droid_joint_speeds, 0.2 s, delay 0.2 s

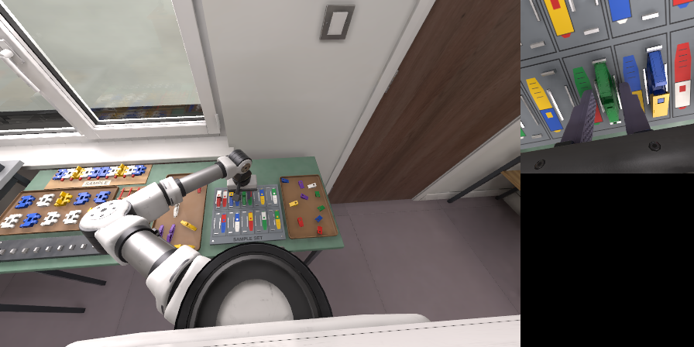R joints -65 78 108 115 109 79 126, 654 38 28, -1 0 -100, -1 100 0, 29. Torso joints 636. Base. Camera 244 -5 720, 61 -4 -79, -6 -100 0

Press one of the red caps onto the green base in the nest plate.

[0.01, 0.12, -0.14, 0.15, -0.16, 0.11, -0.09, 0.74, 0.000, 0.000, 0.000, 0.00]
